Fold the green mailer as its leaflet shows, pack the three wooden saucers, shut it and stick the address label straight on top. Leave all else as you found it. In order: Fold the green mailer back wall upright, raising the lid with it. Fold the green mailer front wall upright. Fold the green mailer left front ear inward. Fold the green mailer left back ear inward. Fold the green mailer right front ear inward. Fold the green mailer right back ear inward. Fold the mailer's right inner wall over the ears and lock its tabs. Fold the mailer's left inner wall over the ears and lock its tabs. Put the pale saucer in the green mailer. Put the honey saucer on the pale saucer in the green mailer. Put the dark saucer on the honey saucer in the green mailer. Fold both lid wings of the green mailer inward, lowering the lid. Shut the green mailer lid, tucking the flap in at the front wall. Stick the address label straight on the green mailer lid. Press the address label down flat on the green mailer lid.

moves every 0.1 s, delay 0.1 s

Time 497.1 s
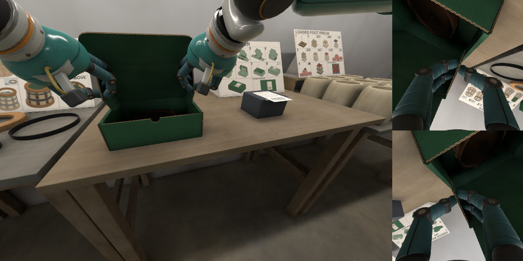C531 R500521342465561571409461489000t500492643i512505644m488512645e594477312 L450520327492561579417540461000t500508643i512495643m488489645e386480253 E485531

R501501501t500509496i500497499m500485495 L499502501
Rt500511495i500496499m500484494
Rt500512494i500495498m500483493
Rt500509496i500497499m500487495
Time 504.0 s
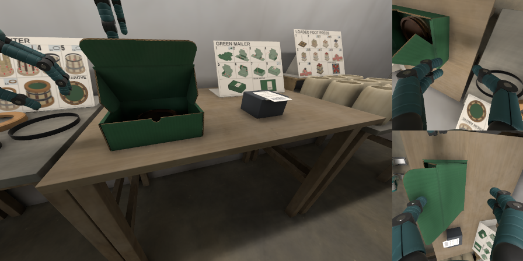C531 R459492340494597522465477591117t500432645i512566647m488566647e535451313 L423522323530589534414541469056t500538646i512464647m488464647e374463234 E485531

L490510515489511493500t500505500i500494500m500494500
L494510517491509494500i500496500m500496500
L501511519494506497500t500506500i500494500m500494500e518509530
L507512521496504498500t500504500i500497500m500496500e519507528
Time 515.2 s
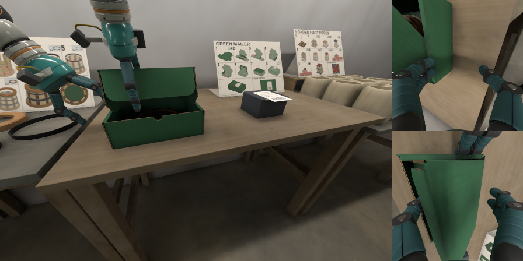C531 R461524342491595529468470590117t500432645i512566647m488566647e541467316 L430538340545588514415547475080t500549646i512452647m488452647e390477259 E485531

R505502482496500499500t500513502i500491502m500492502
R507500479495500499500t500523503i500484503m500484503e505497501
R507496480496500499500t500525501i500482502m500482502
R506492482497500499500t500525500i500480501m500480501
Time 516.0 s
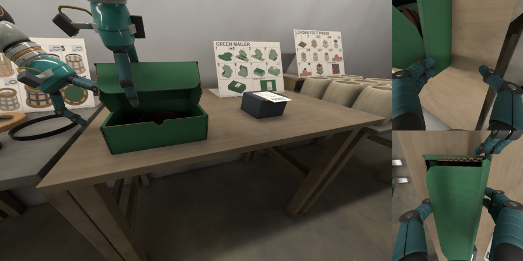C531 R466520329492597524469475591075t500461648i512553649m488552649e546465317 L430539340545588513415547476080t500549646i512454646m488450647e390478259 E485531

R501498495t500510496i500484497m500485497 Li500497500m500498500
Rt500515495i500479495m500479495 Lm500496500
Rt500509498i500486498m500487498
R501503499t500504500i500490499m500491499
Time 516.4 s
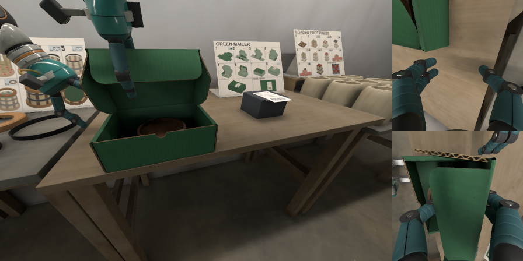C531 R467517326492597523468475591050t500470645i512537647m488536647e547464317 L430540340544589513414545475078t500549646i512453647m488454647e391478260 E485531

Rt500498501i500496500m500496500
Rt500497501i500497500m500498500
Rt500497500i500498500m500499500
Rt500498500i500498500
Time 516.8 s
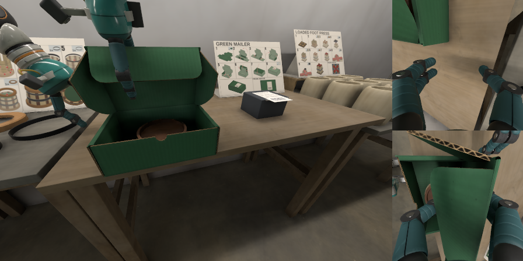C531 R467517326492597523468476591048t500469645i512534646m488533646e547464317 L430540340544589512414545475080t500549646i512452647m488453647e391478260 E485531

Rt500498500i500498500m500499500
Ri500498500m500499500
Ri500499500
Rt500501500i500499500m500499500
Rt500499500i500501500m500501500
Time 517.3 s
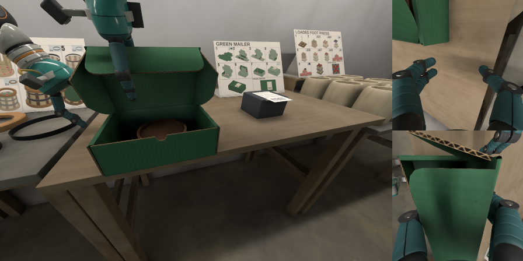C531 R467518326493597522468477592053t500466645i512536646m488535646e547464317 L430540340544589512414545475080t500549646i512452647m488453647e391478260 E485531

Rt500498500i500503500m500503500
Rt500496500i500504500m500504500
Rt500489500i500509500m500509500
Rt500479500i500517500m500517500
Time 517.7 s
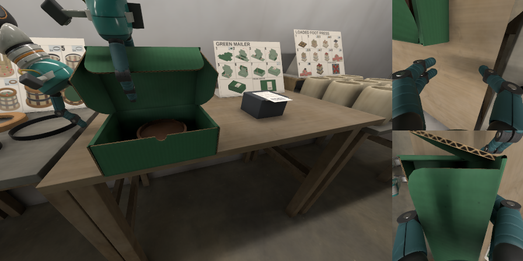C531 R468518326493597522467477592058t500463645i512539646m488538646e547464317 L430540340544589512414545475080t500549646i512452647m488453647e391478260 E485531

Rt500468498i500523500m500523500
Rt500462495i500526500m500524500
Rt500469495i500517501m500519501
Rt500485498i500512500m500513500
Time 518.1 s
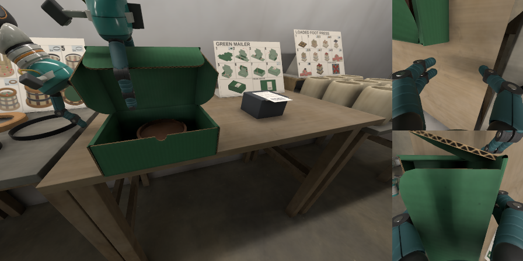C531 R468518326493597521467477592120t500427643i512565647m488563647e546464317 L430540340544589512414545475080t500549646i512452647m488453647e391478260 E485531

Rt500497500i500506499m500508499
Rt500504502i500504499m500504499
Rt500506503i500502500
R500496499t500507503m500501500 L497490499
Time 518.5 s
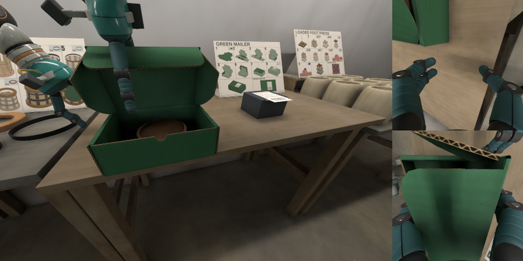C531 R467518326493597521467477592126t500419642i512573646m488573646e546464317 L430540340544589513414545475080t500549646i512452647m488453647e391478260 E485531

R500489497t500507504 L493472498500499500500t500499500i500501500
R501484496t500506503 L494463499498495501500t500496500i500502500m500501500
R502483495t500505503 L501466500495490501500t500493500i500505500m500504500e498478502
R503482492 L506471502493486501500t500497500i500502500m500501500
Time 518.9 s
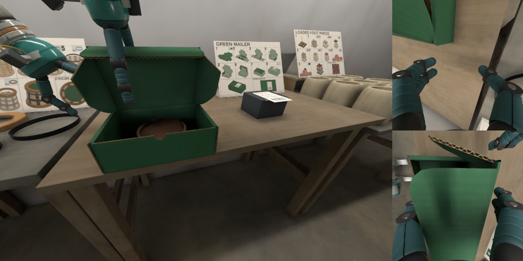C531 R468513325493597522468477592126t500426646i512574647m488574646e547462317 L428529339542590513415544470077t500547646i512453647m488453647e389473258 E485531

R503480490 L509472503492484502500t500492500i500507500m500506500
R503478487t500498499 L509473504492483502500t500499500i500502500m500501500
R503478486t500497498 L510474504491483502500t500493500i500506500m500505500
R504477485t500497498e501484499 L510474504491483502500t500502500i500501500m500502500
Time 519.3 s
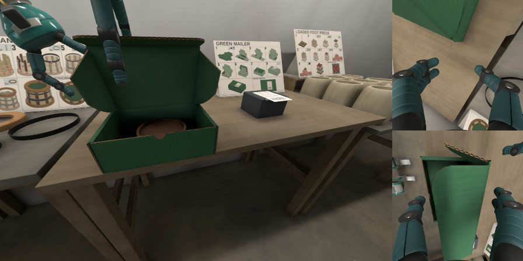C531 R469504320493597522468477592126t500428647i512574647m488574647e547458317 L432517341537592512425537446067t500541646i512458647m488457647e390465261 E485531

R506475483t500498499e502482498 L510473504492484502500
R508473480e504476497 L507480502494488501500t500503500i500499500
R509471478e506471496
R507479482e504479497 L500500500499499500500
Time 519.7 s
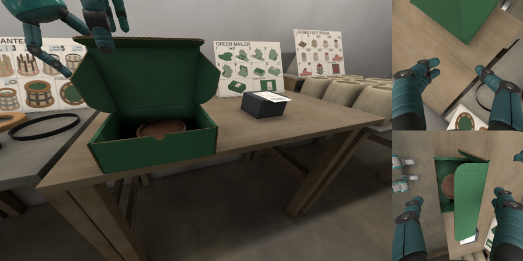C531 R472493312493597522468477592126t500425645i512574647m488574647e548450316 L435507342533594510437529428067t500542646i512459647m488458647e394458264 E485531

Re501490498
R500498499
hold
hold
